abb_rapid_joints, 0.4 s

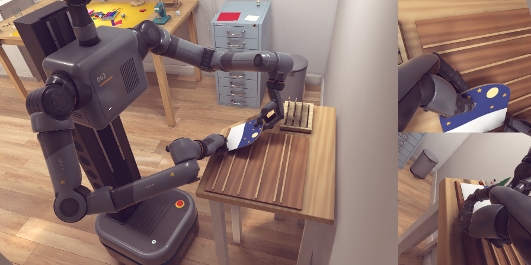R joints 20 33 -39 104 -110 48 133, 439 65 4, 18 29 -94, 15 94 32, 0, tips 35 77 94, 29 110 120, 6 40 65, -13 37 59. L joints 29 45 -15 99 80 -96 67, 544 184 84, -51 -68 -53, -67 -7 74, 0, tips 17 -38 125, 24 -56 126, 6 -55 125, -13 -40 67. Torso joints 573. Base. Camera 836 -617 805, -43 62 -65, 87 48 -11
T_ROB_R: MoveAbsJ [19.9,33.2,-38.6,103.9,-110.4,48.3,132.9], vmax, fine, tool0;
T_ROB_R: g_MoveTo 0.0;
T_ROB_R: Set_thumb [35.2,77.1,94.1];
T_ROB_R: Set_index [29.5,109.5,120.4];
T_ROB_R: Set_middle [5.6,40.4,64.8];
T_ROB_R: Set_ring [-13.0,37.2,59.0];
T_ROB_L: MoveAbsJ [29.1,44.6,-15.2,99.2,80.0,-96.2,67.0], vmax, fine, tool0;
T_ROB_L: g_MoveTo 0.4;
T_ROB_L: Set_thumb [16.9,-38.3,124.6];
T_ROB_L: Set_index [24.3,-56.0,125.8];
T_ROB_L: Set_middle [5.6,-54.5,125.1];
T_ROB_L: Set_ring [-13.1,-40.4,66.7];
Set_torso [572.7];
Set_base [0.0,0.0,0.0];

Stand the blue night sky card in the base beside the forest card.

T_ROB_R: MoveAbsJ [20.1,33.4,-38.6,104.0,-111.1,48.8,133.8], vmax, fine, tool0;
T_ROB_R: Set_thumb [35.9,77.3,94.3];
T_ROB_R: Set_index [28.5,103.6,123.4];
T_ROB_R: Set_middle [5.6,40.6,65.1];
T_ROB_R: Set_ring [-13.1,37.2,59.0];
T_ROB_L: MoveAbsJ [29.2,44.6,-15.3,99.1,80.0,-96.2,67.0], vmax, fine, tool0;
T_ROB_L: g_MoveTo 0.5;
T_ROB_L: Set_thumb [20.0,-64.3,112.1];
T_ROB_L: Set_index [23.3,-41.8,119.0];
T_ROB_L: Set_middle [5.6,-43.5,118.2];
T_ROB_L: Set_ring [-13.1,-40.4,63.7];
